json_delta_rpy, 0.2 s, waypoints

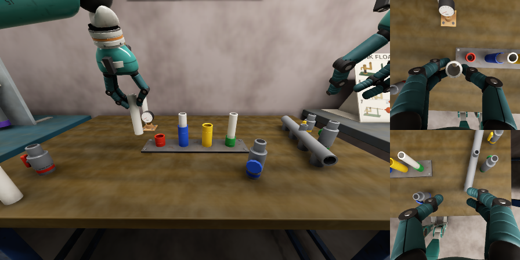R 469 -307 229, 43 1 -90, 1 -100 0, 44, tips 0 -31 145, 12 30 146, -12 30 147. L 591 185 173, 37 2 -93, -2 -100 -3, 17, tips 0 17 145, 12 -17 147, -12 -16 146. Base. Head 0 25. Camera 199 0 263, 91 0 -42, 0 -100 0

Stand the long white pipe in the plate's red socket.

{"right": {"position": {"x": -0.1, "y": 0.1, "z": 0.0}, "rotation": {"roll": 0.1, "pitch": 0.0, "yaw": 0.0}, "thumb": {"thumb_x": 0.0, "thumb_y": -0.1, "thumb_z": 0.0}, "index": {"index_x": 0.0, "index_y": 0.1, "index_z": -0.1}, "middle": {"middle_x": 0.0, "middle_y": 0.1, "middle_z": 0.0}}, "left": {"position": {"x": 16.0, "y": -41.1, "z": 5.0}, "rotation": {"roll": 0.5, "pitch": 0.5, "yaw": -3.5}, "grip": 0.01, "thumb": {"thumb_x": 0.0, "thumb_y": -18.9, "thumb_z": -8.7}, "index": {"index_x": 0.0, "index_y": 16.9, "index_z": -6.2}, "middle": {"middle_x": 0.0, "middle_y": 14.9, "middle_z": -6.0}}}
